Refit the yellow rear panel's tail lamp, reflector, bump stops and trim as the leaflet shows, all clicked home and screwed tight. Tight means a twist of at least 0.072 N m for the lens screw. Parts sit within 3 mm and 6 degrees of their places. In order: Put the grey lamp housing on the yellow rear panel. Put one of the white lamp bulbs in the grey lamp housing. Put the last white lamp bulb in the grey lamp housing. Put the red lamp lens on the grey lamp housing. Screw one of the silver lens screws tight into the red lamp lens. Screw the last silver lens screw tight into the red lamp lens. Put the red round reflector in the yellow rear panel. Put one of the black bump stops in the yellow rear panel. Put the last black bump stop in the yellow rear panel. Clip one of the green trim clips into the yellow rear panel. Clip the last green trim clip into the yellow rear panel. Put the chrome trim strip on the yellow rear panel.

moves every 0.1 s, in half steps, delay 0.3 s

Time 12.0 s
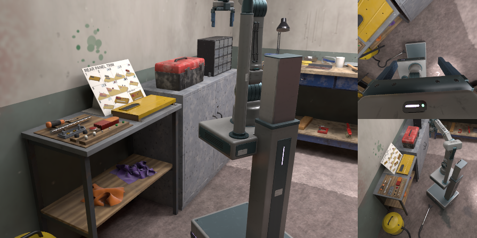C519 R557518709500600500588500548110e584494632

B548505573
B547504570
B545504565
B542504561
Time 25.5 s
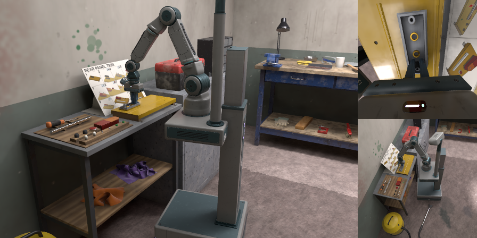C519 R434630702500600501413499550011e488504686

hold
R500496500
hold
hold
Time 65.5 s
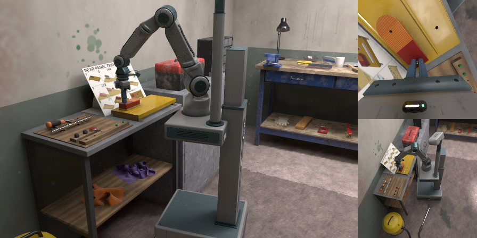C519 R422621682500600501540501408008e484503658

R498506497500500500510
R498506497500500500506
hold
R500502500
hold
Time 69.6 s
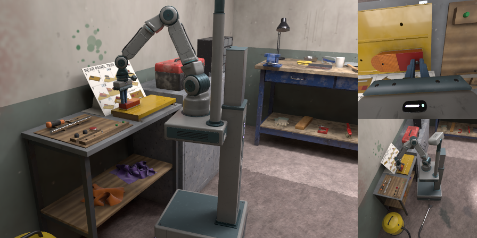C519 R422621681500600500451500413008e488504687

R499500498500570500500
R499500498500602500500
R499500498500612500500
R499500498500614500500
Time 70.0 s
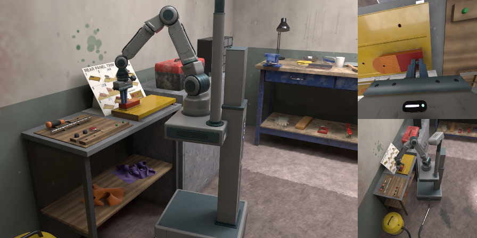C519 R422622681500600500440500420008e488504687

R499500498500614500500
R498500497500614500500
R498500497500614500500
R498500497500614500500
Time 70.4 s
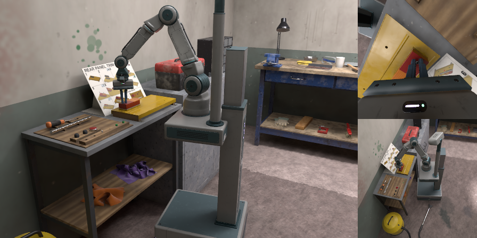C519 R422622682500600500400500499008e487503681

R498500497500614500500
R498500497500614500500
R498500497500616500500
R498500497500616500500
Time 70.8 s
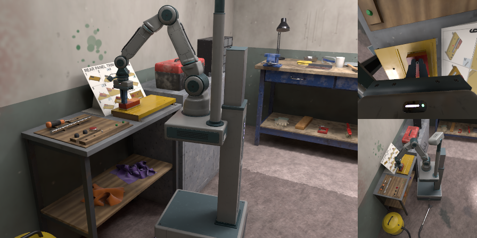C519 R422622682500600500424500565008e487503677

R498500497500614500500
R498500497500614500500
R498500497500614500500
R498500497500614500500
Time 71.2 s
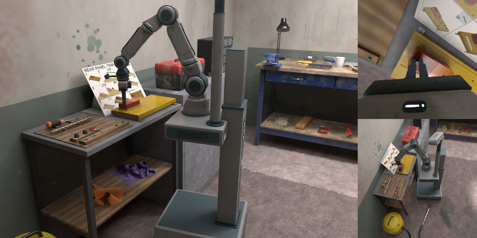C519 R422622681500600500498500600008e486502673

R498500497500614500500
R498500497500614500500
R498500497500614500500
R498500497500614500500
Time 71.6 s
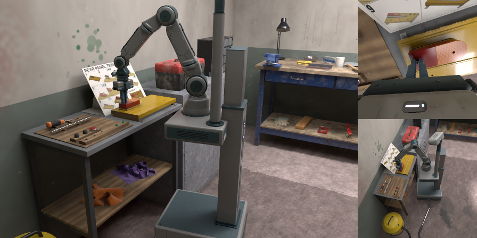C519 R422621681500600500579500561008e485502668

R498500497500614500500
R498500497500614500500
R498502497500614500500
R498502497500614500500
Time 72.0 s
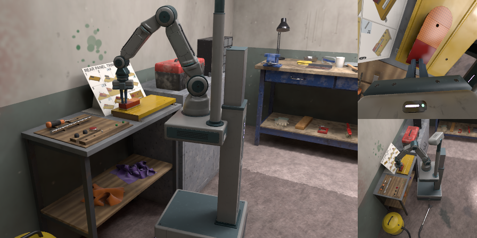C519 R422621681500600500598500483008e485503664

R498502497500616500500
R498502497500590500500
R499502496500544500500
hold
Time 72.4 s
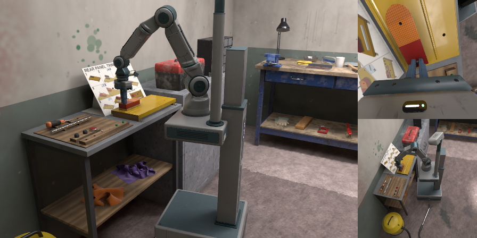C519 R422621682500600500562500422008e484503660

hold
R499502496500502500510
R499502496500502500506
R500502500
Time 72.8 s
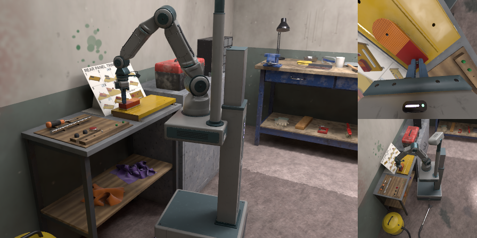C519 R422621682500600501536501407008e483504658

hold
R498502501497492500500
R500502500498452501500
R500502500500412500500
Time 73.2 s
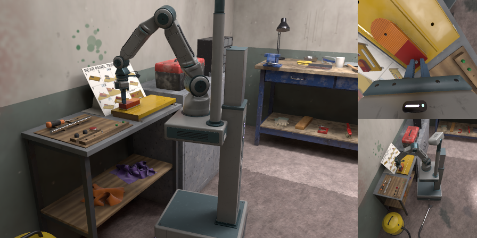C519 R422621681500600501535501406014e483504657

R500502500500390500500
R498500501500386500500
R498500501498386501500
R500500500498386501500
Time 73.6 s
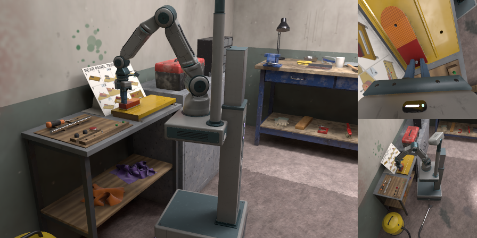C519 R422621681500600500571500429014e484503660

R500500500500386500500
R500500500500386500500
R500500500500388500500
R500500500500388500500
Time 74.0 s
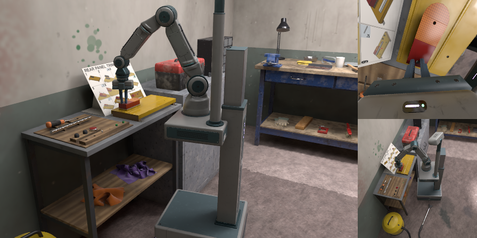C519 R422621681500600500600500505014e485503665

R500500500500388500500
R500500500500386500500
R501500502500386500500
R501500502500388500500
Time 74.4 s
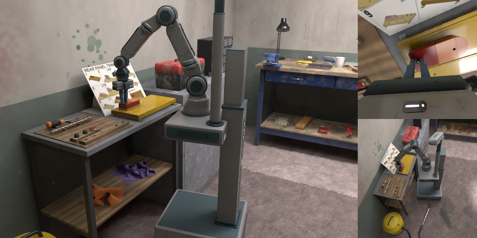C519 R422622681500600500563500577014e486502669

R500500500500388500500
R500500500499386498500
R500500500500386500500
R498500501500388500500
